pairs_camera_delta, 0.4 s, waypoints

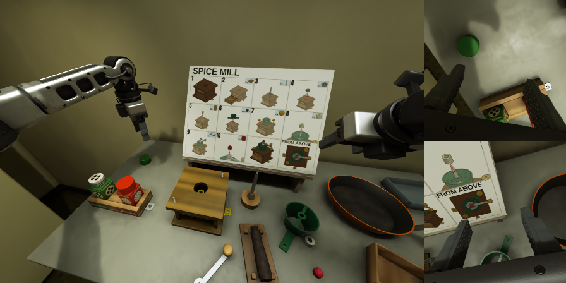R 305 11 337, 14 29 95, 97 14 -18, 61. L -256 -32 515, 0 82 58, 66 43 -62, 73. Base. Camera 1271, 0 -81 -58

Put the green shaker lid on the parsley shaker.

L: position x=-21 y=+20 z=+36 rotation rx=+0.1 ry=-35.7 rz=-25.3 | base forward=+0 left=+0 turn_left=+0.0
